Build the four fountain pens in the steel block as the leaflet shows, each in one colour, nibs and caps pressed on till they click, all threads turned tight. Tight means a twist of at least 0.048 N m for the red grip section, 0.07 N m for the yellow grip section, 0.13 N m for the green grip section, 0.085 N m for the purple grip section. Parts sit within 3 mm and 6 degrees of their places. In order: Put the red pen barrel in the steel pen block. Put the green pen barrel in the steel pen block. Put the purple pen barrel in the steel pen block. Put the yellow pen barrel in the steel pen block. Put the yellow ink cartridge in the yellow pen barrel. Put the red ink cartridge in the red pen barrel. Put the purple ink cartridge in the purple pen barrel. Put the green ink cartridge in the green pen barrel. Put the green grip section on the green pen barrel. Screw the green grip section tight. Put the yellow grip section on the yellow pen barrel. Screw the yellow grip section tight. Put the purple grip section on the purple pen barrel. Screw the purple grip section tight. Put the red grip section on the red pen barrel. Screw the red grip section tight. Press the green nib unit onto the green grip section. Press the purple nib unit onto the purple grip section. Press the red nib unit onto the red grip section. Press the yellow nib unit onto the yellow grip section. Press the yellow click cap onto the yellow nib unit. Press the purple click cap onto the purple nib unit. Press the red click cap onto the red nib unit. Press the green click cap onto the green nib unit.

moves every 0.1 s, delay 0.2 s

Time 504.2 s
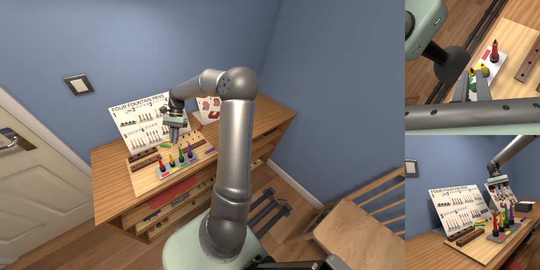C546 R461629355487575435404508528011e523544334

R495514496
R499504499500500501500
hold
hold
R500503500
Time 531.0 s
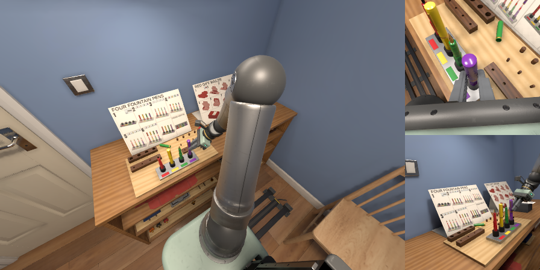C546 R482645367430571499496498600017e526530313

R500504500499500500500
R499506500
R499508500499500500500
R499510500498500499500
R499510500
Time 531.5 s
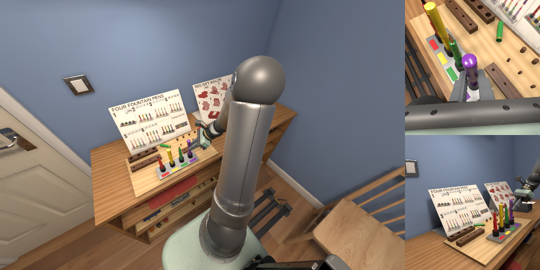C546 R482645367429570498496498600017e526531314

hold
hold
R499507500
R500504500
R500502500
R500501500500500498514
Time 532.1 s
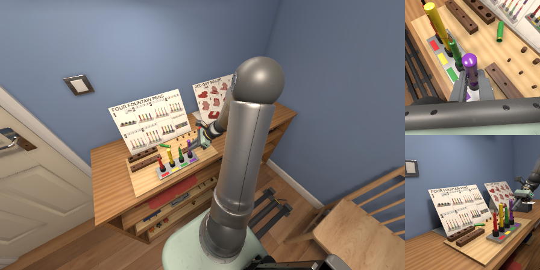C546 R482645367429570497496500600017e527531315

hold
hold
hold
hold
hold
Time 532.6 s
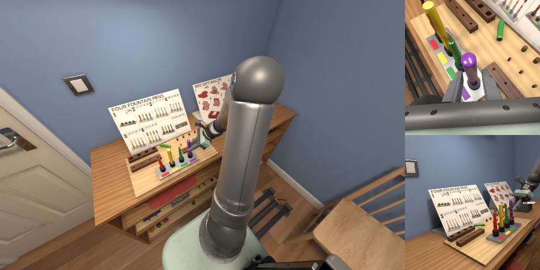C546 R482645367430571497496500600031e526531315

R505488500
R509478502501499500500
R511482509502494497500
R510492519504487494500
R508501527506480491500
R506508532507476489500
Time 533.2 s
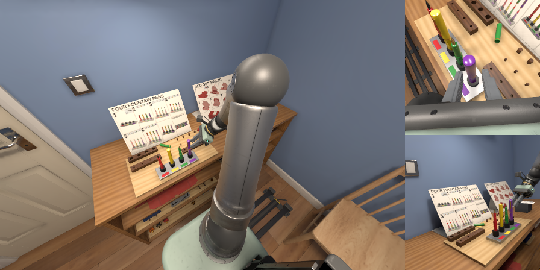C546 R485639369431573496492499600031e526529311

R506512535508474489500
R506513535508474489500
R506513535508475488500
R506514536509475488500e484520528
R506514536509475488500
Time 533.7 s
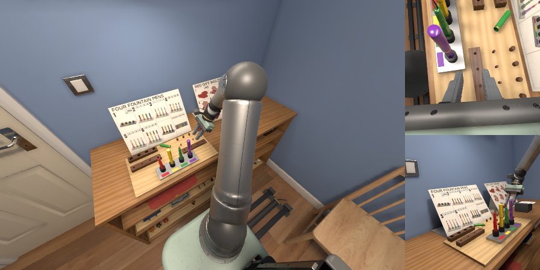C546 R490643388456587479444492583031e522540329

R506514536508474488500
R506516539508475489500
R505518543508478490500
R503521547505487494500
R502524548502495498500
